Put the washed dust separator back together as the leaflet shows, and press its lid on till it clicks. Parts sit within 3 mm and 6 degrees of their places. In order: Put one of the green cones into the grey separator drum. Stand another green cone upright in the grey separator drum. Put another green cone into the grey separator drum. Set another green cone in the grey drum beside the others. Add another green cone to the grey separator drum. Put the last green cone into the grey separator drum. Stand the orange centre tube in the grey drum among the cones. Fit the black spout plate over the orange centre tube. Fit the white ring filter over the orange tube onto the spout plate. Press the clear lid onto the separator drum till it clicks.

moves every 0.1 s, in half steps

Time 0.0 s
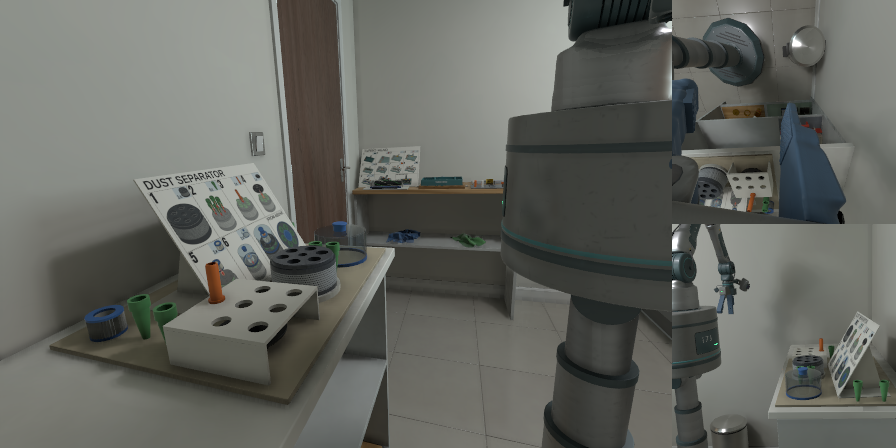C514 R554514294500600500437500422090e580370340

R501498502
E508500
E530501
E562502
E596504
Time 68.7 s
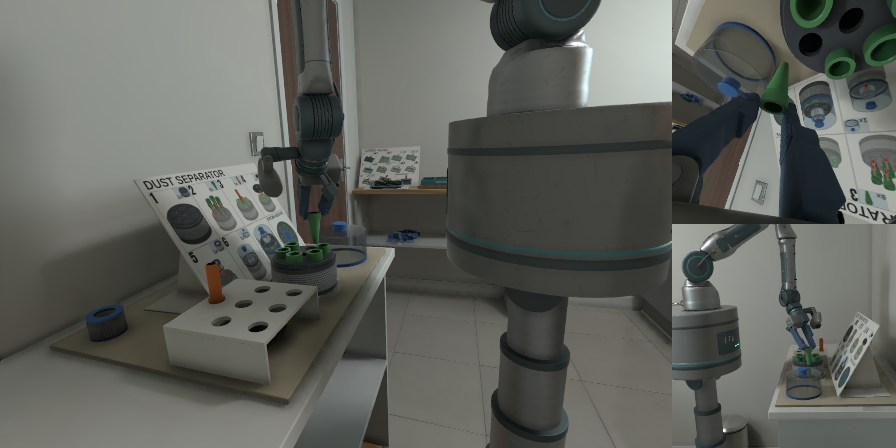C514 R479539442478579558407500464031e504395405

R502482482500462500500
R501486483500462500500
R500488482500462500500
R500492481497462501500
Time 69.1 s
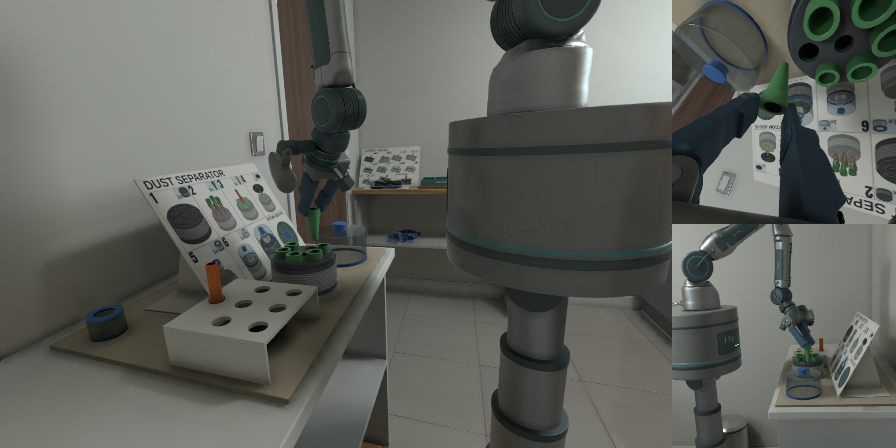C514 R479537438463579549421501439031e506392406

R500492480497462500500
R501492480500462500500
R501492479500462500500
R500494479499462501500
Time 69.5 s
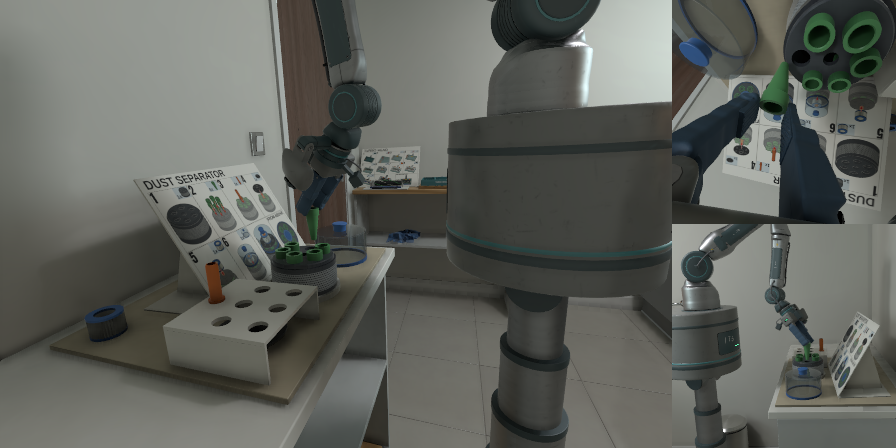C514 R478536434451579537441501419031e507390410

R500492480498462501500
R501492480500462500500
R502492480500464500500
R504494480498466501500
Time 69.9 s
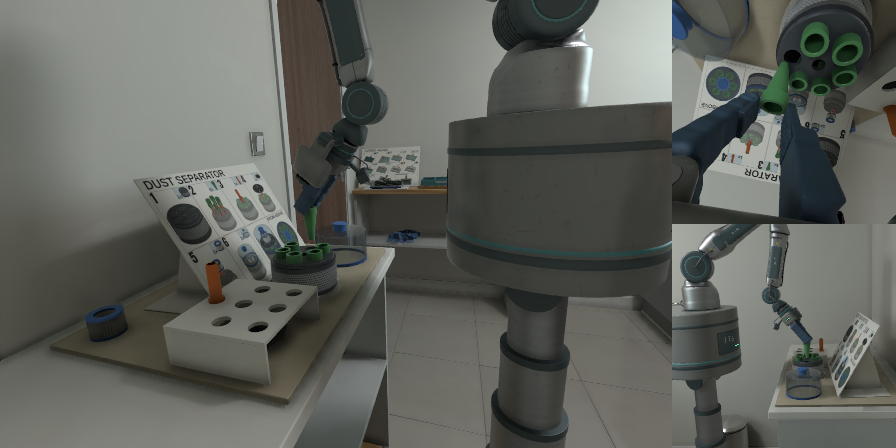C514 R478535430443579522465501406031e508390415

R502494484498470501500
R502496489500478500500
R504496491500486500500
R503496495498492500500
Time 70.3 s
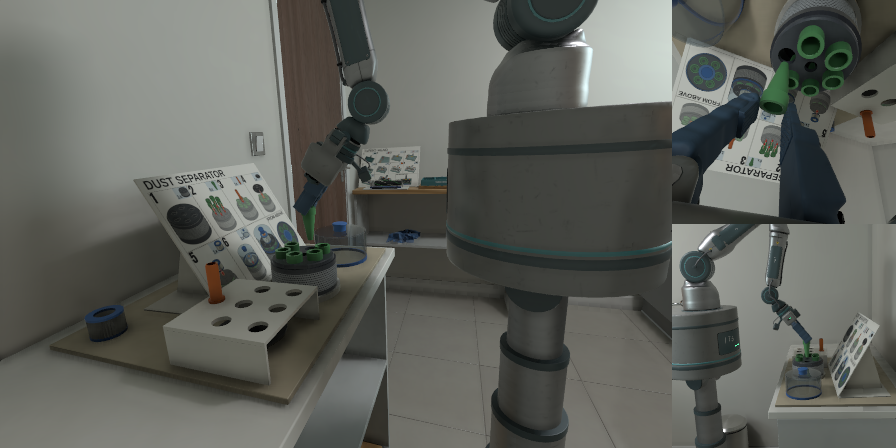C514 R478534427440579513479500402031e509389420

R502496498498494500500
hold
hold
R504516501
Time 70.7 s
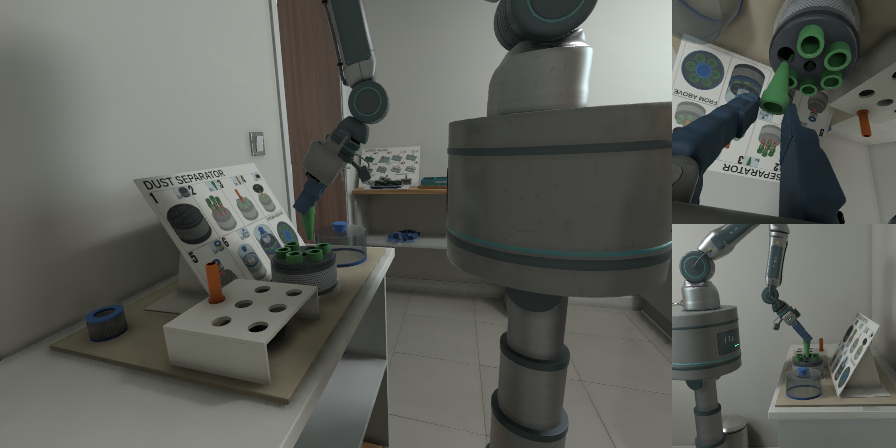C514 R478534427440579511481500402031e509389421

R505538503502500500500
R503556505
R503564504
R504560501
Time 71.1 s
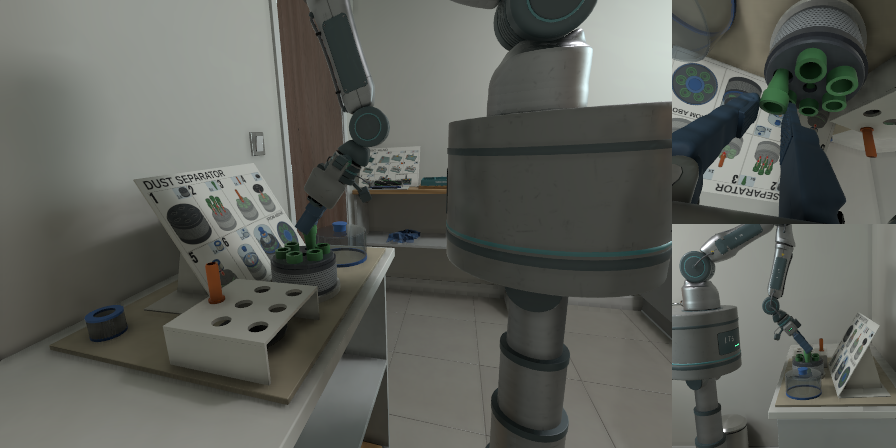C514 R478547428440579512481500402031e502401423

R504548499
R504530499
R504518501
R505508503
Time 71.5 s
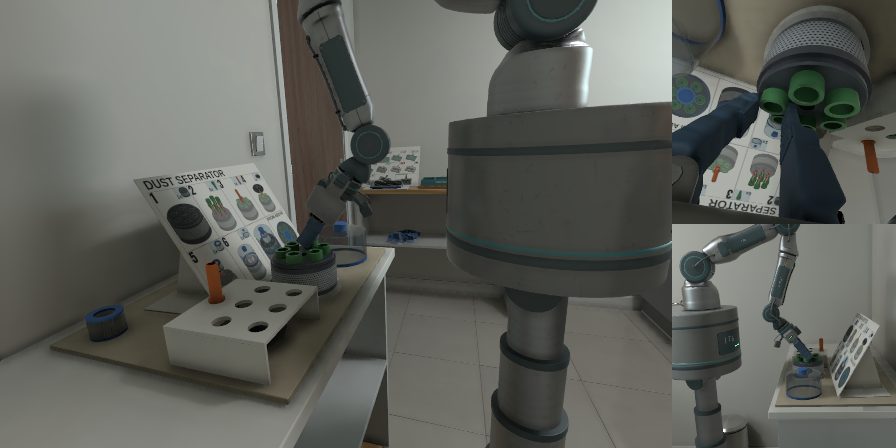C514 R478554427440579512481500402030e497410424

R505504503
hold
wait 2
R504498501500502500510
hold
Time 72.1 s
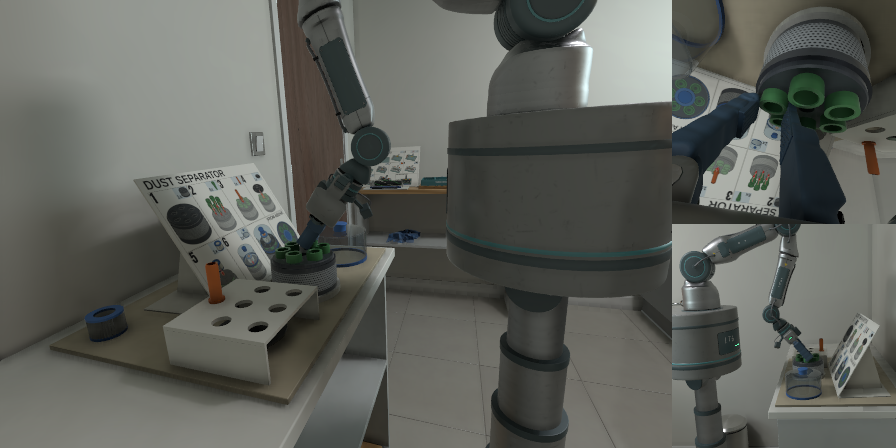C514 R478554427440579512481500402030e497411424

hold
hold
R504484501
R504462497
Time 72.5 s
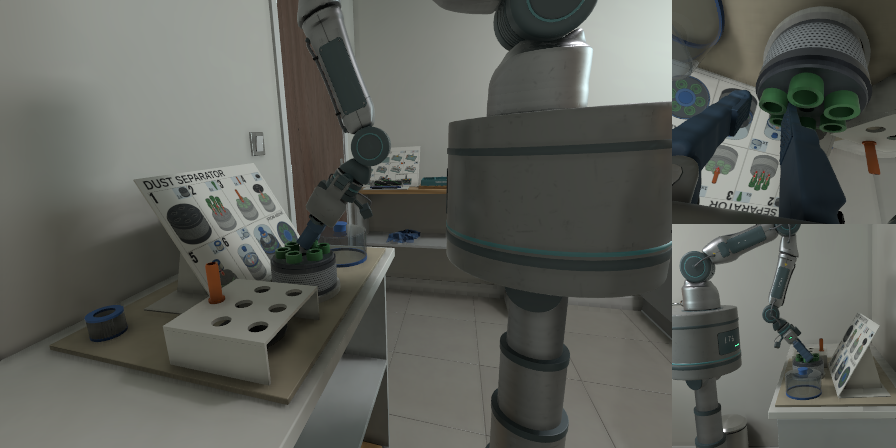C514 R478553427440579512480500402041e497410424

R496448493502498498500
R491448486501494496500
R475466474502490491500
R457492463503484485500
